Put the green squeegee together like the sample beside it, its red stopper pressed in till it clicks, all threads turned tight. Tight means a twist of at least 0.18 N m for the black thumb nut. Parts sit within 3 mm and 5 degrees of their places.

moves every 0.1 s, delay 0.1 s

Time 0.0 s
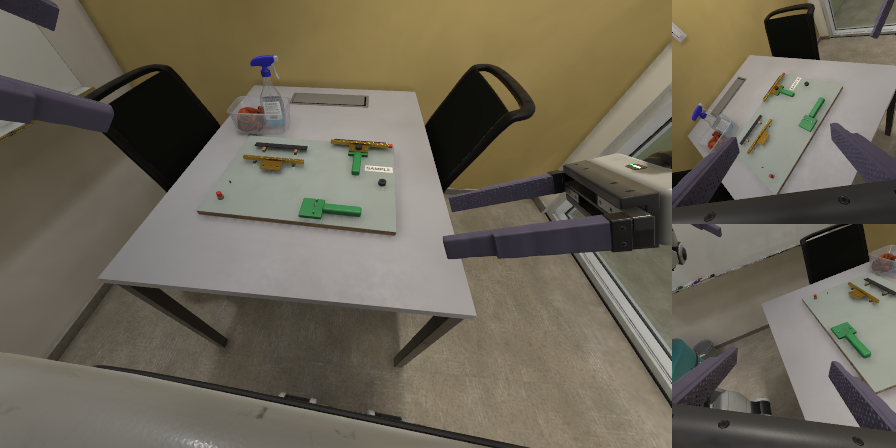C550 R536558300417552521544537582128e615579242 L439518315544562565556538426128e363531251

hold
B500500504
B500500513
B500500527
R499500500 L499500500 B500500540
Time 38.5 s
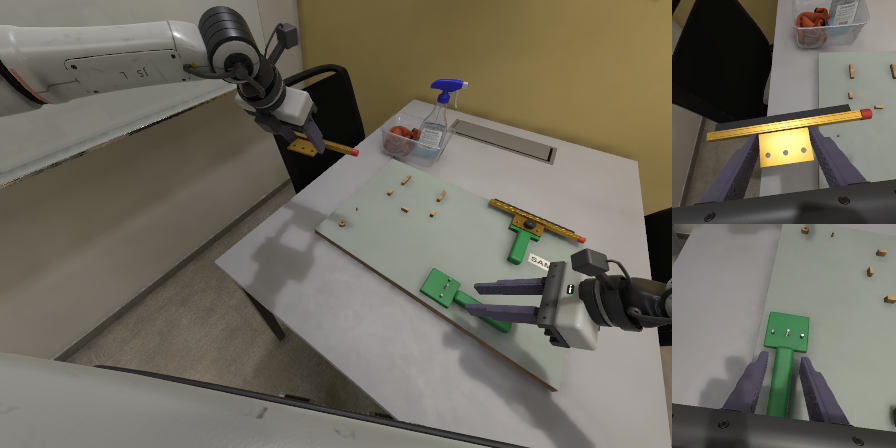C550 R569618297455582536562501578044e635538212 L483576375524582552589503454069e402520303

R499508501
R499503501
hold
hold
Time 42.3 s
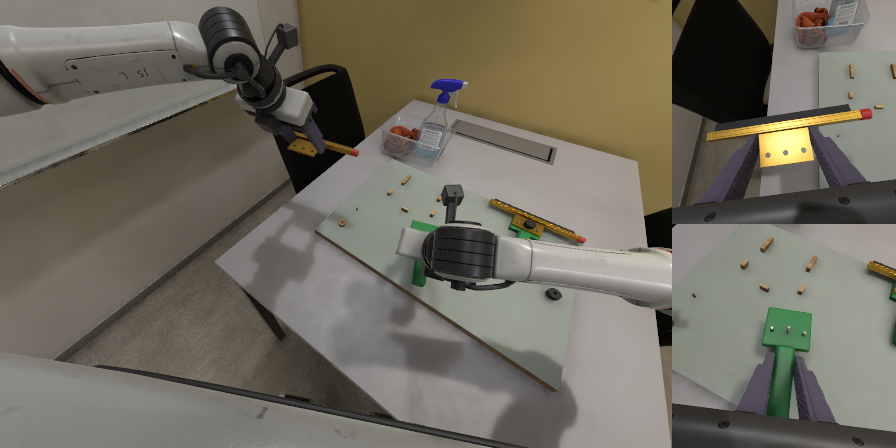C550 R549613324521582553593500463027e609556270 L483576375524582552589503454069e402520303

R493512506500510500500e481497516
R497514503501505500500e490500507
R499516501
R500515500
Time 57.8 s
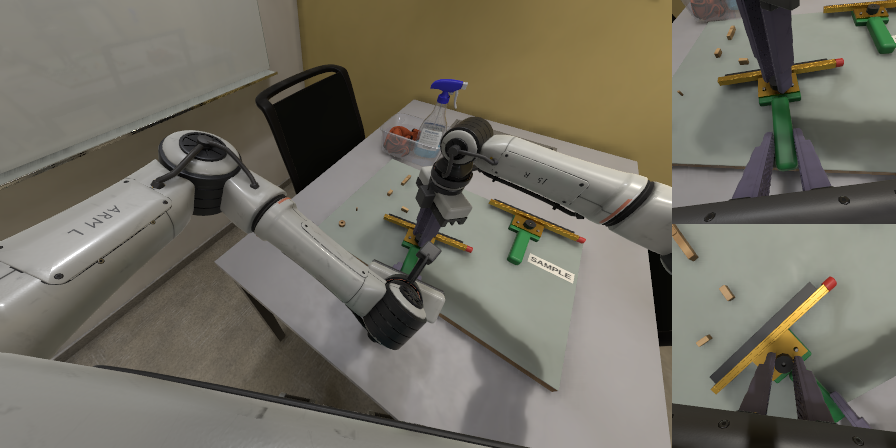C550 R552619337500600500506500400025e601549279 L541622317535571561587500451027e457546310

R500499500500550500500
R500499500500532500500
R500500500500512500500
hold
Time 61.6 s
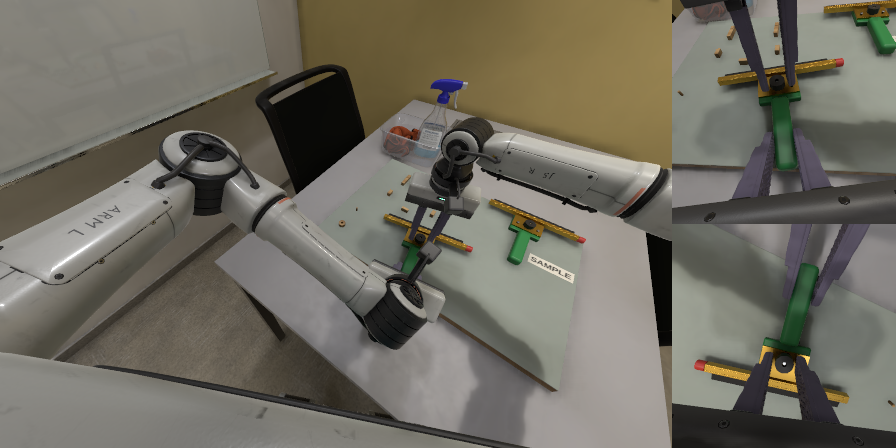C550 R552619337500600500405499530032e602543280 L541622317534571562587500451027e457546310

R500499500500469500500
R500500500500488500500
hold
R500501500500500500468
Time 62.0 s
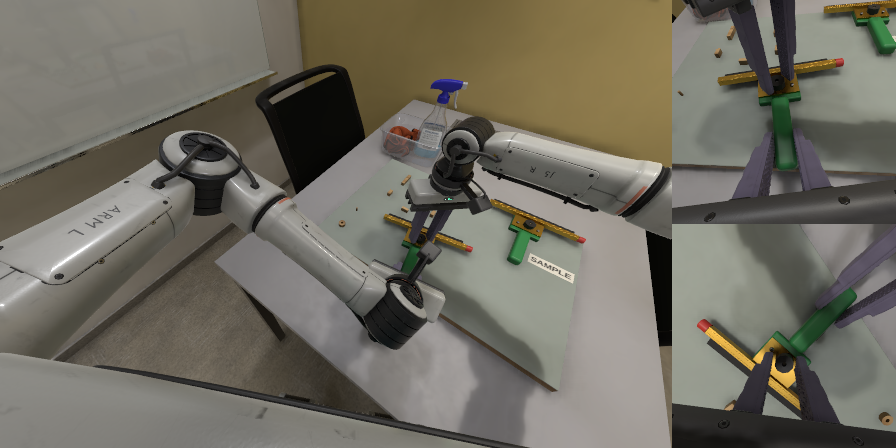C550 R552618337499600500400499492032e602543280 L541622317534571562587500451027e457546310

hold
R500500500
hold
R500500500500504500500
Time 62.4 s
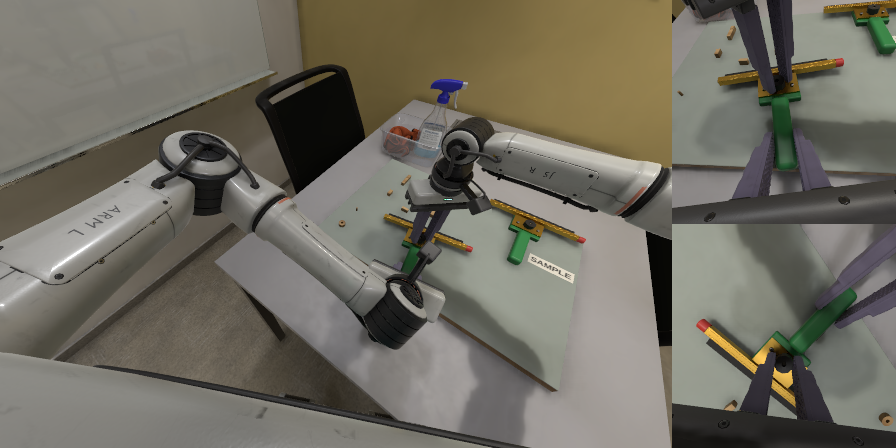C550 R552619337499600500400499492024e602543280 L541622317535571562587500451027e457546310

R500500500500523500500e499498501
R500500500500544500500
R500500500500553500500
R500500500500554500500
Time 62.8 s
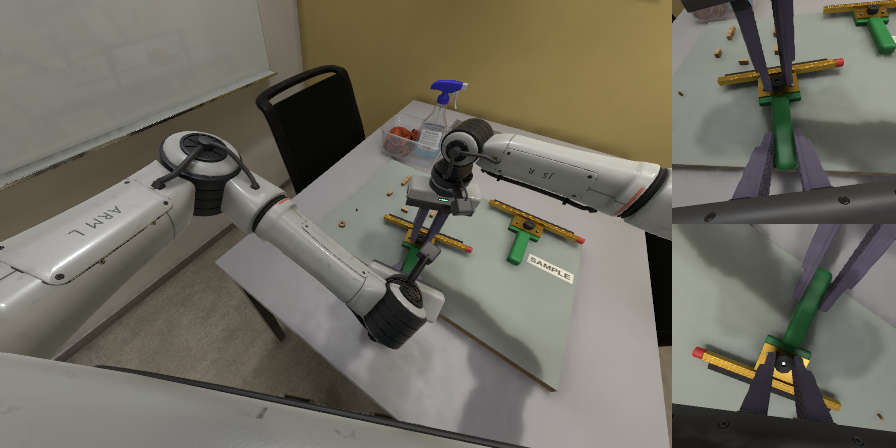C550 R552619337499600501406499535024e601543280 L541622317535571561587500451027e457547310

R500499500500554500500
R501499500500554500500
R501499500500554500500
R500500500500555500500
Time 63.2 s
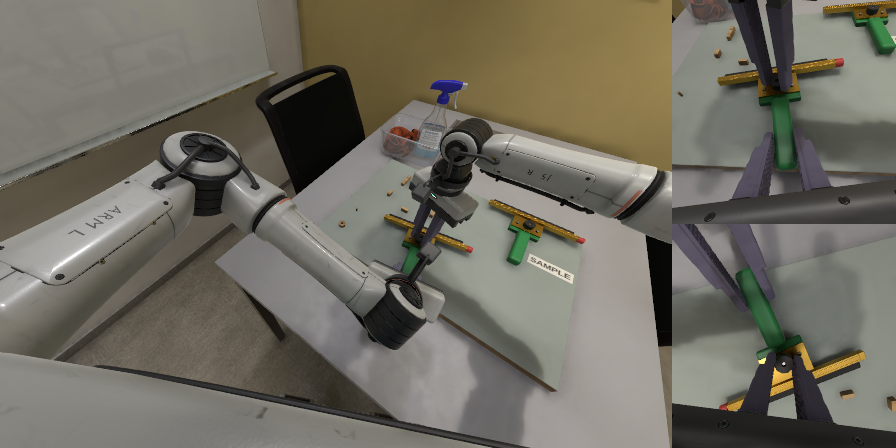C550 R552619337500600501461499592024e601544280 L541622317535571561587500451027e457547310

R500500500500555500500e500500500
R500500500500555500500
R500499500500554500500
R500499500500554500500
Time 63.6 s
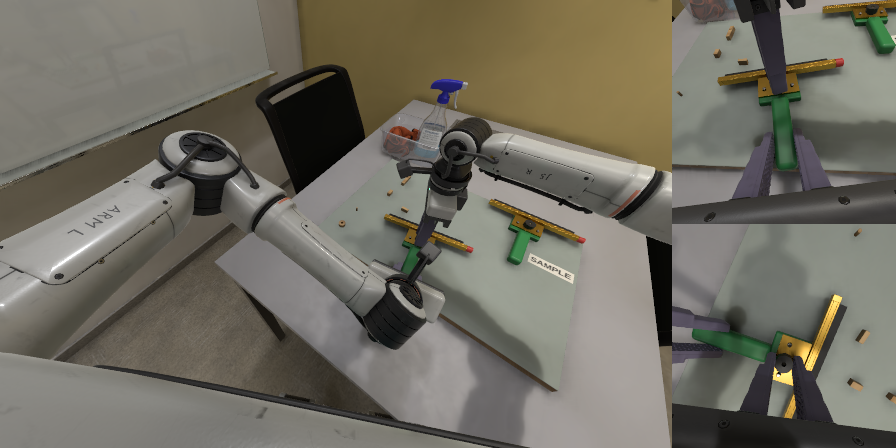C550 R552619337501600500541500591024e601545280 L541622317535571561587500451027e457546310

R500499499500554500500
R500500499500555500500
R500500499500555500500
R500499500500554500500
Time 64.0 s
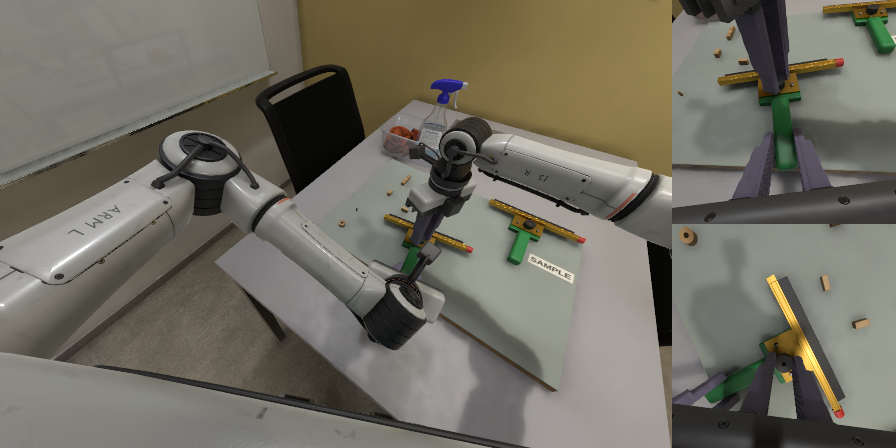C550 R552619337501600500595500532023e601546280 L541622317535571561587500451027e457546310

R500499500500554500500
R500500499500555500500e501501499
R500500499500555500500
R500499500500554500500
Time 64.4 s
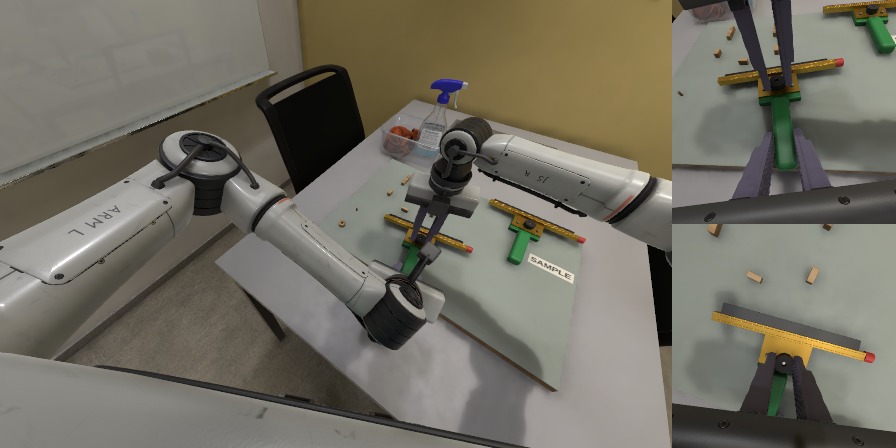C550 R552619337500600500588500453023e601547280 L541622317535571561587500451027e457546310

R500499500500554500500
R500499500500554500500
R500499499500555500500
R500500499500555500500
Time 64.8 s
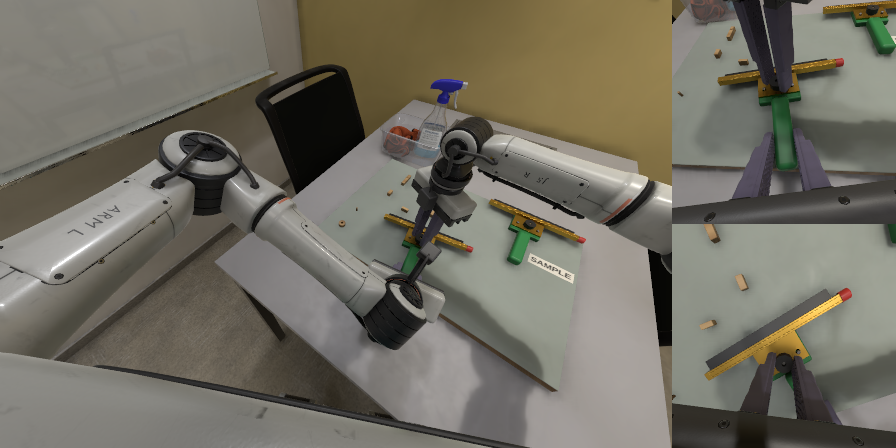C550 R552619337500600500526500403023e601549279 L541622317535571562587500451027e457546310

R500500499500554500500 L500500500500499500500
R500499500500550500500 L500500501
R500499500500532500500
hold
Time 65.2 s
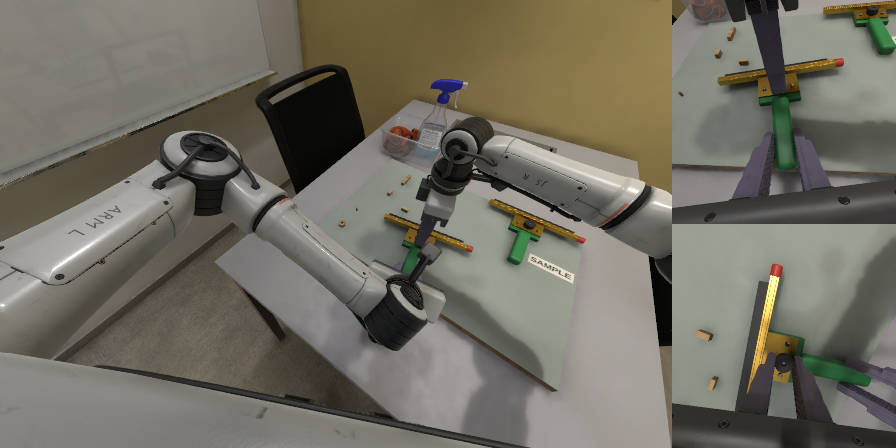C550 R552619337500600500453500412023e601551279 L541622317535570562587500451027e457547310

hold
hold
R500500500500500500510
R500500500500500500509
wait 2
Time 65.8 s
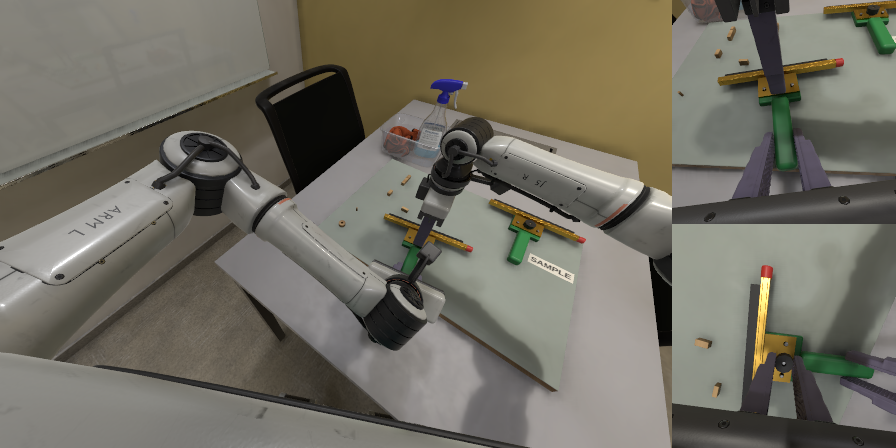C550 R552619337500600500449500414031e601551279 L541622317534571562587500451027e457547310

hold
hold
R500500500500489500500
R500500500500468500500e501494501
R500500500500453500500
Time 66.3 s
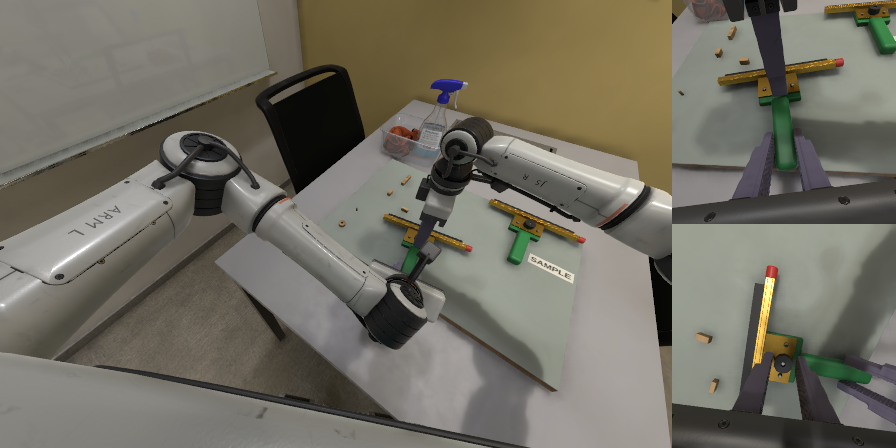C550 R552619337500600500461500408032e601551279 L541622317534571562587500451027e457547310

R500500500500448500500
R500500500500448500500
R500500500500448500500
R500499500500448500500
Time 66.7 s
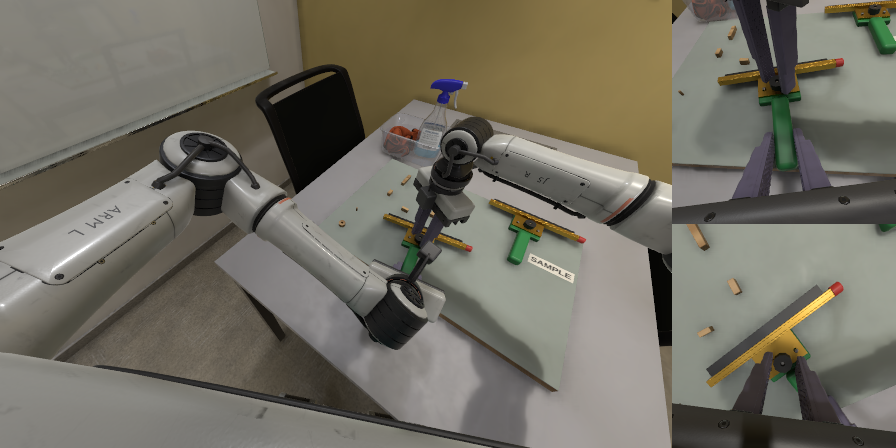C550 R552619337500600500536500407032e601548279 L541622317534571562587500451027e457547310

R500499500500448500500
R500500500500448500500
R500500500500448500500
R500500500500448500500
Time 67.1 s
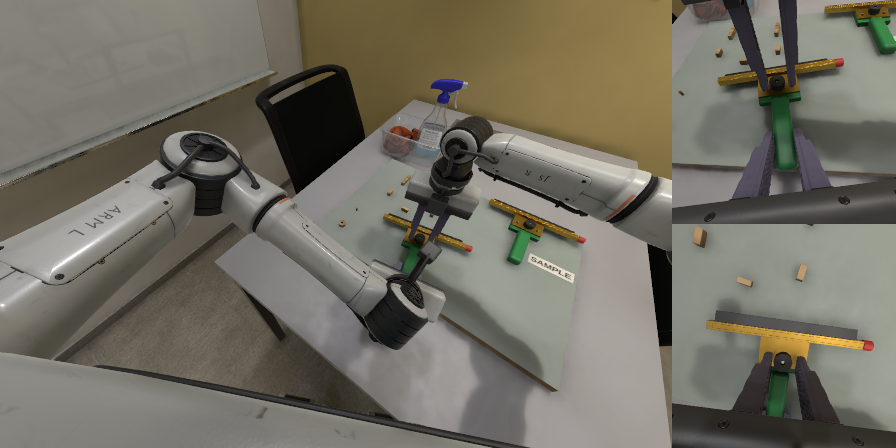C550 R552619337500600500591500460032e601547280 L541622317534571562587500452027e457547310

R500500500500447500500
R500500500500447500500
R500500500500448500500
R500500500500448500500
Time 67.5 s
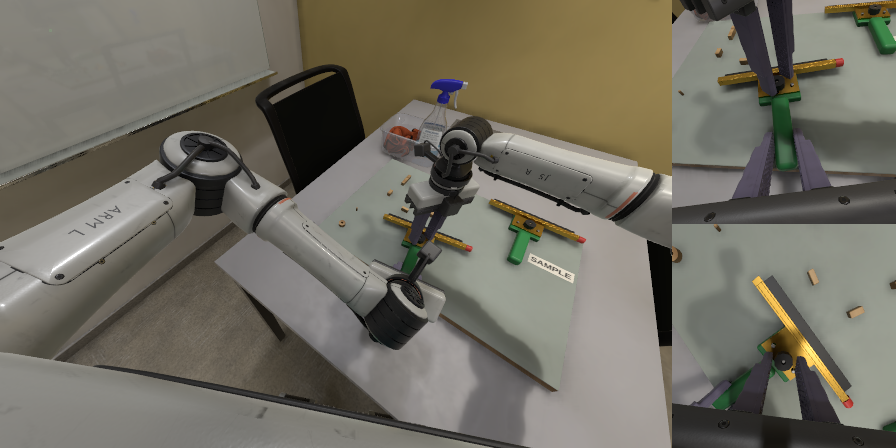C550 R552619337500600500593500537032e601546280 L541622317534571562587500452027e457547310

R500500500500448500500
R500500500500448500500
R500500500500448500500
R500500500500448500500
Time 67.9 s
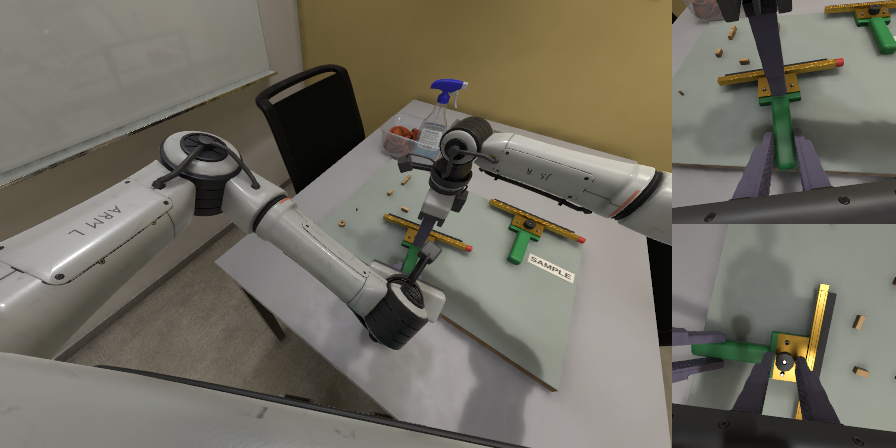C550 R552619337500600500540500592032e601545280 L541622317534571562587500452027e457547310

R500500500500448500500
R500500500500448500500
R500500500500448500500
R500500500500448500500
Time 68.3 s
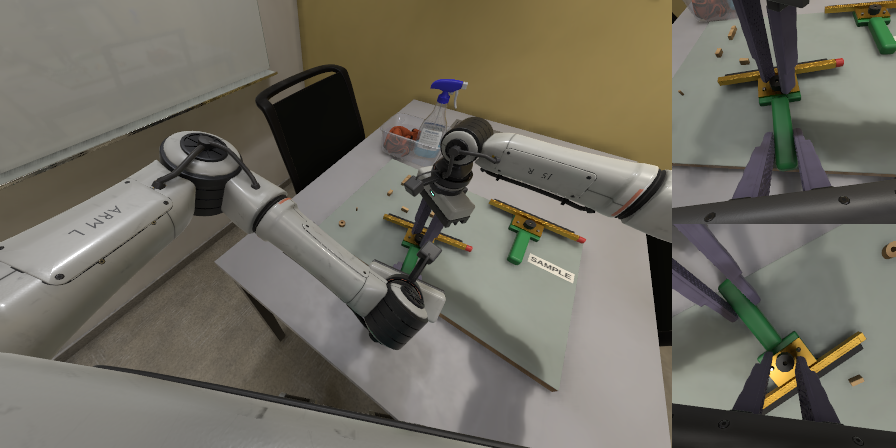C550 R552619337500600501464499593032e601544280 L541622317534571562587500452027e457547310

R500500500500448500500
R500500500500448500500
R500500500500448500500
R500499500500448500500
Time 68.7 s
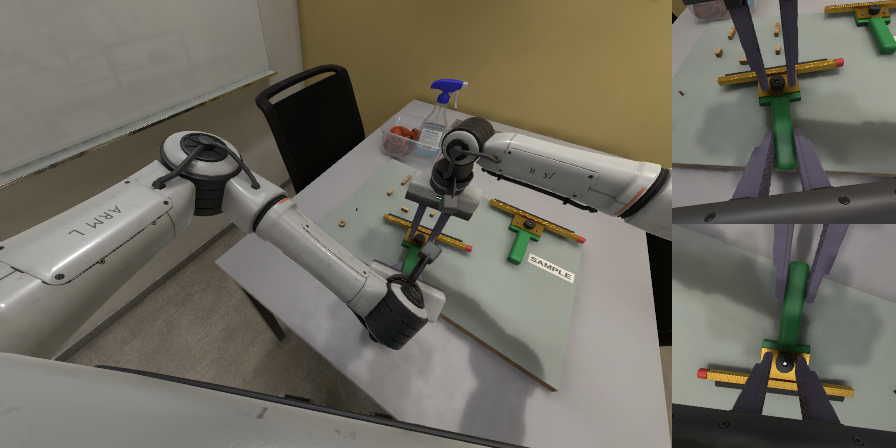C550 R552619337499600501408499540032e602543280 L541622317534571562587500452027e457547310

R500499500500448499500
R500500500500459499500
R500501500500480500500
hold
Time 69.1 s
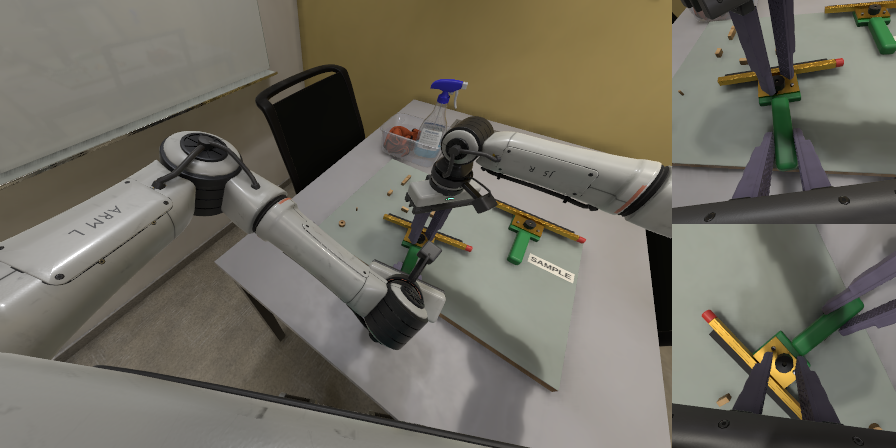C550 R552618337500600500403500476032e601543280 L541622317534571562587500452027e457547310

R500500499
R499500499500500500468
R500500500
hold
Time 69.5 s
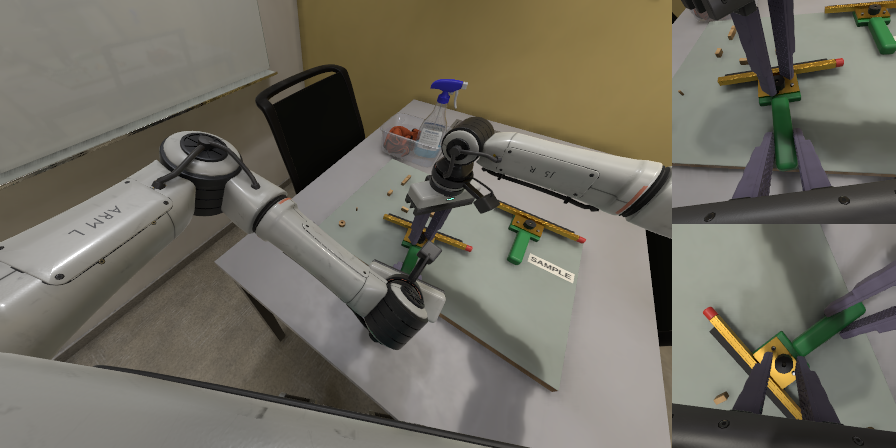C550 R552619337500600500403500475032e602543280 L541622317534571562587500452027e457547310

hold
hold
hold
R500500500500512500500
R500500500500533500500e499498501
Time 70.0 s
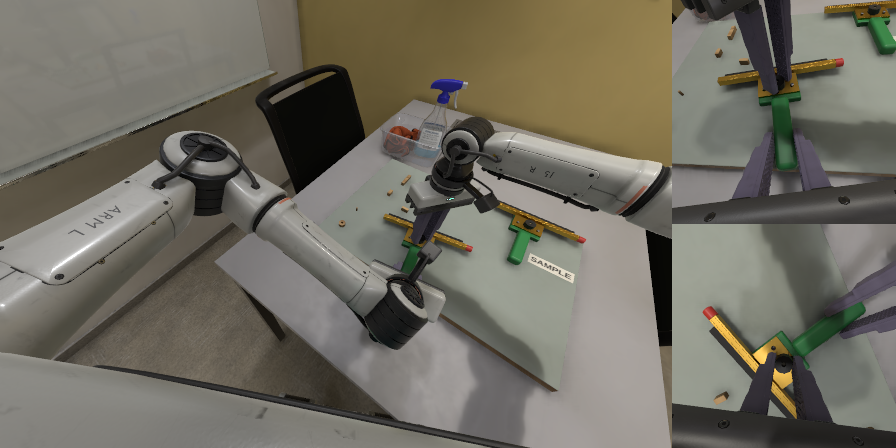C550 R552619337499600500403499475023e602543280 L541622317534571562587500451027e457547310

R500500500500547500500
R500500500500552500500
R500500500500552500500
R501500500500552500500
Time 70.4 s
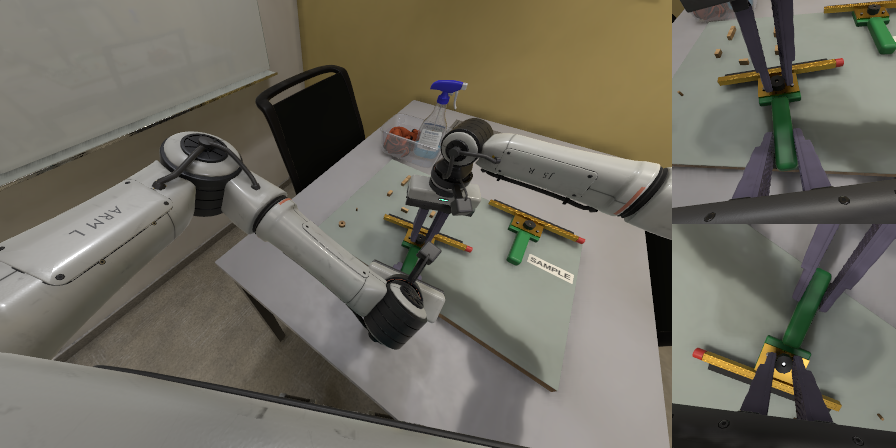C550 R552619337500600500406499535023e601543280 L541622317534571562587500451027e457547310

R501500500500552500500
R501500500500552500500
R501500500500553500500
R501500500500553500500
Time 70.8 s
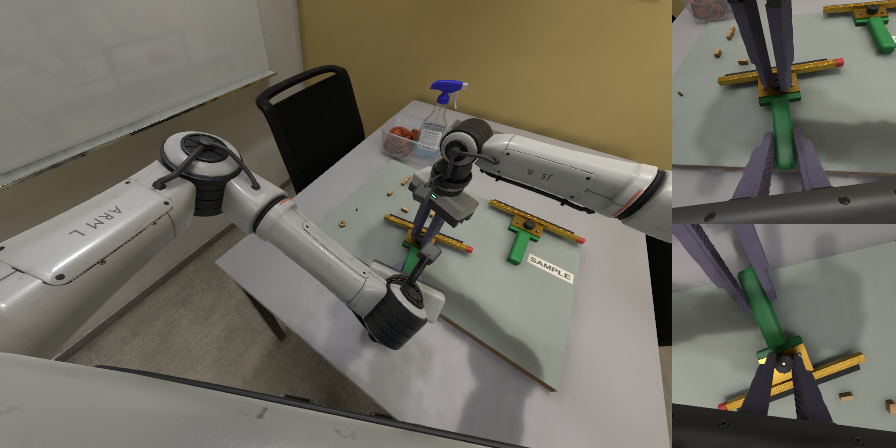C550 R552619337500600501458499591023e601544280 L541622317535571562587500451027e457547310

R501500500500552500500
R500500500500552500500e500500500
R500500500500552500500
R500500499500552500500
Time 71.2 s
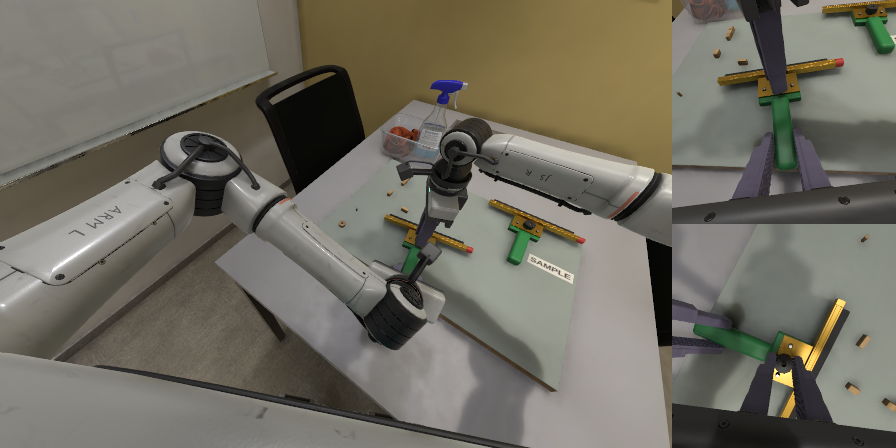C550 R552619337500600500535499594023e601545280 L541622317535571561587500450027e457547310

R501500499500552500500
R501500499500552500500
R501500499500553500500
R500499499500553500500
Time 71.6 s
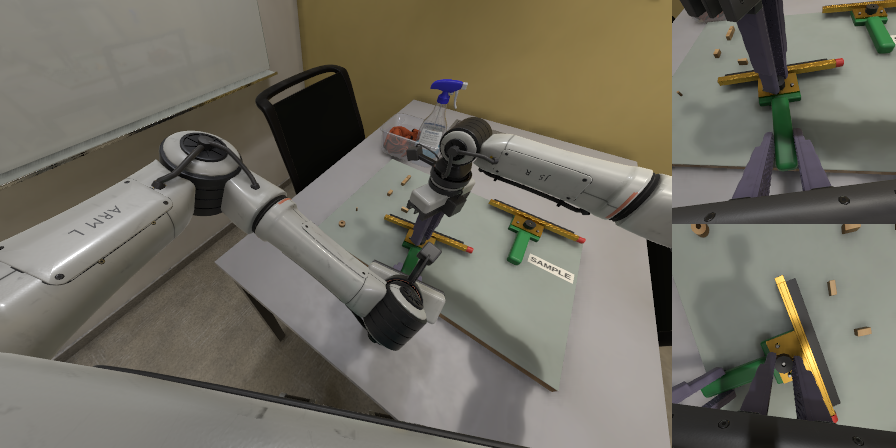C550 R552619337500600500591500542023e601546280 L541622317535571561587500450027e457547310

R500499499500552500500
R499500499500552500500
R499500499499552500500e500500500
R500500499499552500500
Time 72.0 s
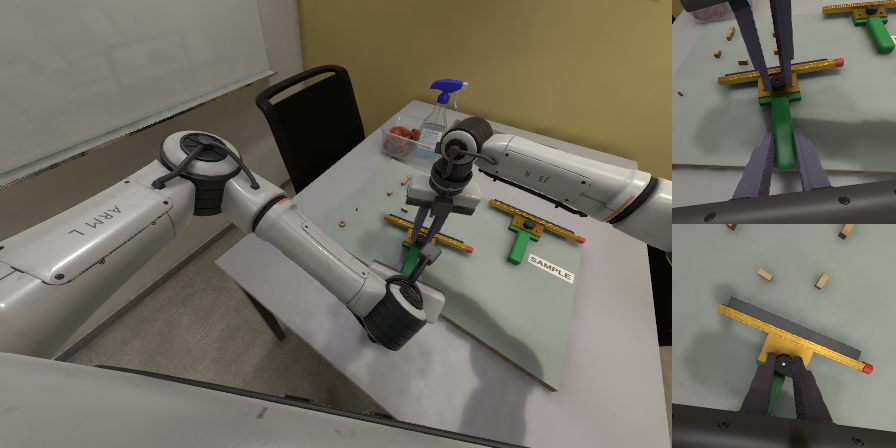C550 R552619337500600500593500465023e601547279 L541622317535571562587500451027e457547310

R499499499500552500500
R499499499500552500500
R499500499500552500500
R500500499500552500500
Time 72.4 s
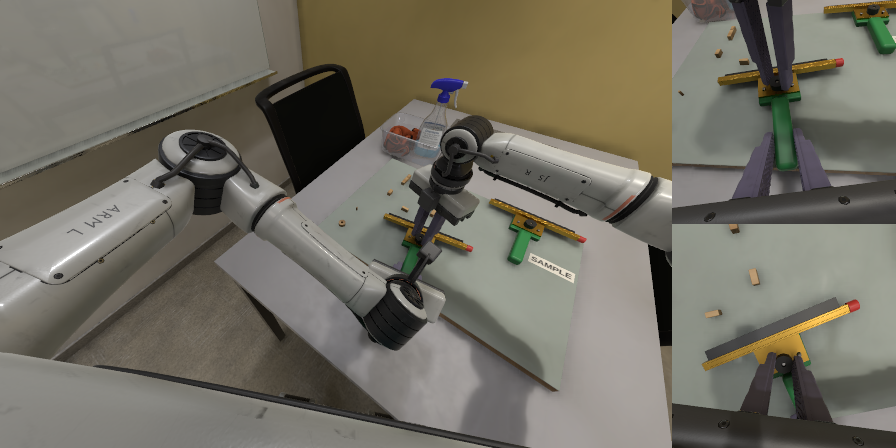C550 R552618337500600500541500409023e601547279 L541621317534571562587500451027e457546310

R500499499500552500500
R499499499500552501500
R499500499500540501500
R500500500500520500500
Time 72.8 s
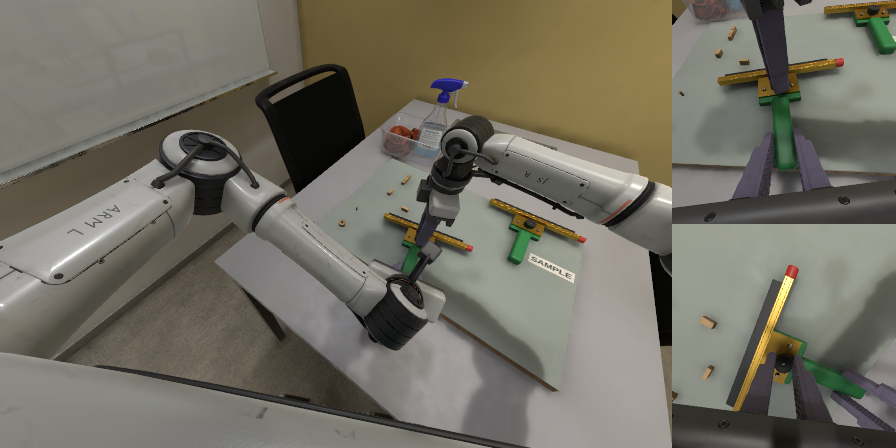C550 R552618337500600500465500406023e601549279 L541621317534571562587500451027e457546310

hold
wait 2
R499499500500500500510
R499499500500500500509
hold
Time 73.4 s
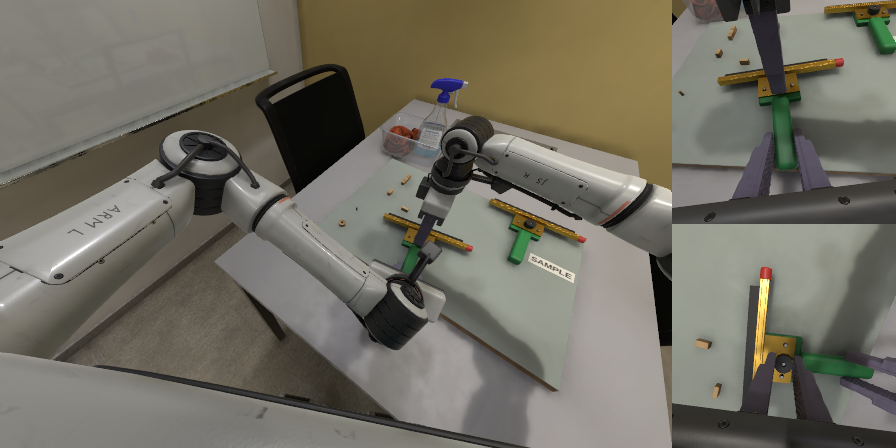C550 R552618337500600500449500414023e601550279 L541621317534571562587500451027e457546310

hold
R501500500
hold
R500500500500488500500
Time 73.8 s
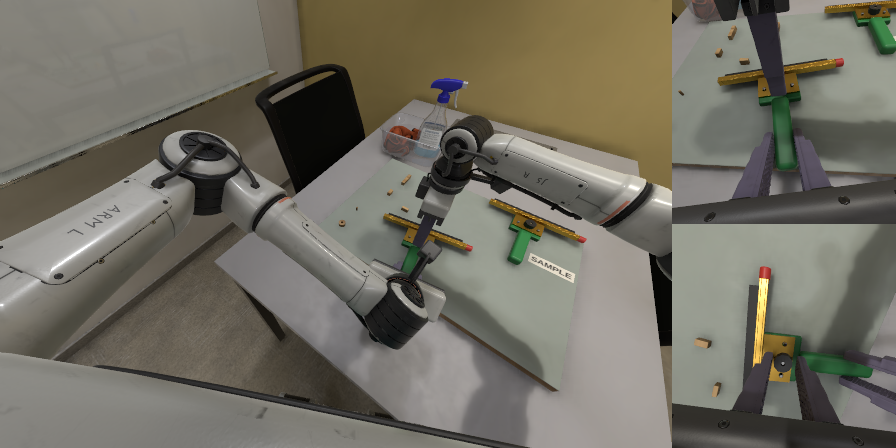C550 R552618337500600500449500414032e601550279 L541621317534571562587500452027e457546310

R500500500500467500500
R500500500500453500500
R501500500500449500500
R500500500500448500500
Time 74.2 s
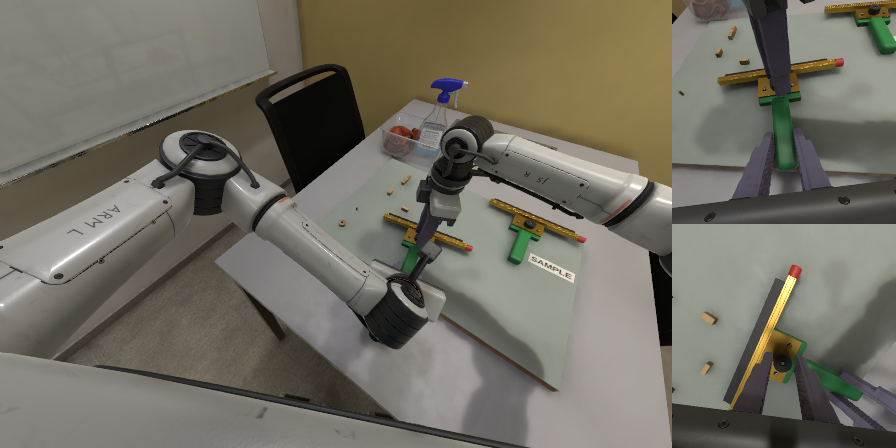C550 R552618337500600500488500401032e601549279 L541621317534571562587500452027e457546310

R500500500500448500500
R500500500500448500500
R500500500500448500500
R500500500500448500500
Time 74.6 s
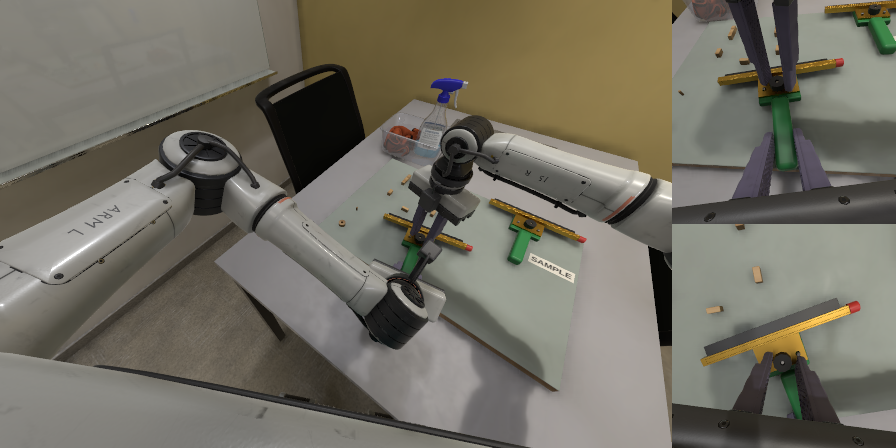C550 R552618337500600500562500421032e601548279 L541621317534571562587500452027e457546310

R500500500500447500500
R500500500500447500500
R500500500500448500500
R500500500500448500500
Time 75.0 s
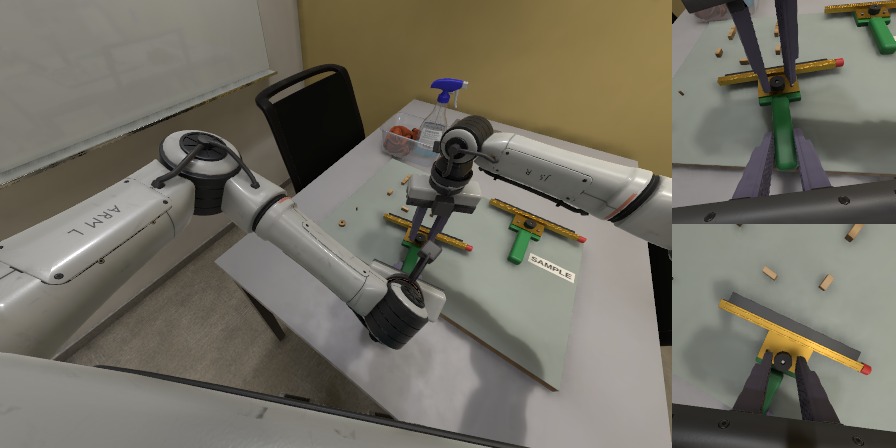C550 R552618337500600500599500489032e601546280 L541621317534571562587500452027e457546310

R500500500500448500500
R500500500500448500500e500494501
R500500500500448500500
R500500500500448500500
